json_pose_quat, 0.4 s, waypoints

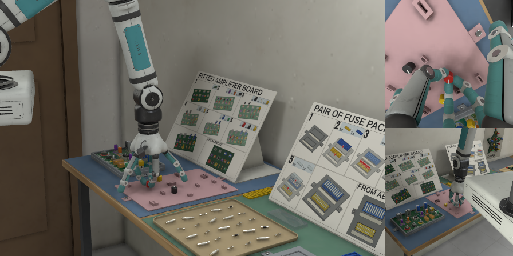R 475 63 23, 0 -1 -100, -26 97 -1, 13, tips 0 -14 146, 99 -32 140, 8 12 146, -9 12 146, -98 -32 140. Base. Camera 228 -1583 650, 21 94 -27, 98 -22 0
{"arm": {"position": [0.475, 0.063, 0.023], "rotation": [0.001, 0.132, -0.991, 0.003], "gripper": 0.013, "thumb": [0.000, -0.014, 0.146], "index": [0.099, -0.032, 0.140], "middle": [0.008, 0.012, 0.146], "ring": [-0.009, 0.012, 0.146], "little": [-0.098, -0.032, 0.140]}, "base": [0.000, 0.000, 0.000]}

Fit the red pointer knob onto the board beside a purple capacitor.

{"arm": {"position": [0.444, 0.160, 0.070], "rotation": [-0.001, 0.244, -0.970, 0.001], "gripper": 0.001, "thumb": [0.000, 0.008, 0.131], "index": [0.091, -0.030, 0.144], "middle": [-0.003, -0.005, 0.134], "ring": [0.003, -0.004, 0.134], "little": [-0.091, -0.029, 0.145]}}
